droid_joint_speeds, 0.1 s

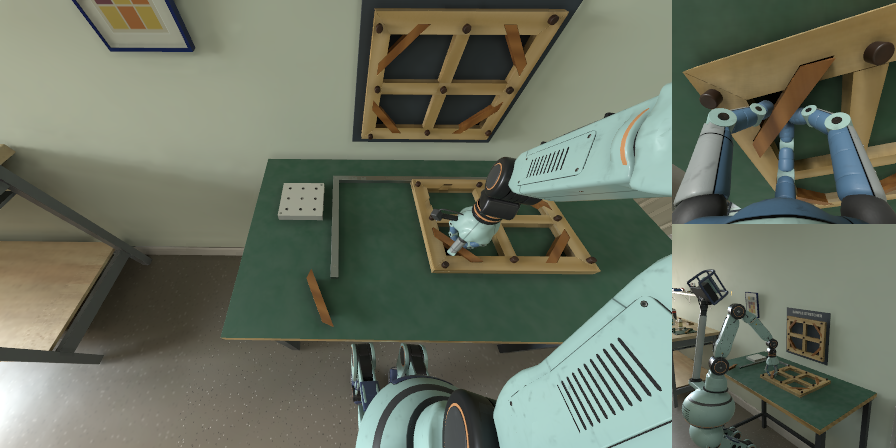R joints 17 5 125 3 37 26, 341 -111 22, 3 -3 -100, 71 -70 4, 15, tips 0 -21 147, 8 9 143, -9 9 143. Torso joints 183. Base. Camera 49 211 560, 55 1 -83, 1 -100 0

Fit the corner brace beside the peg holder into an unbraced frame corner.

[0.15, 0.16, -0.17, 0.35, 0.29, -0.42, 1.00, 0.000, 0.000, 0.000, 0.000, 0.000, 0.000, 0.000, 0.000, 0.000, 0.000, 0.000, 0.000, 0.00]
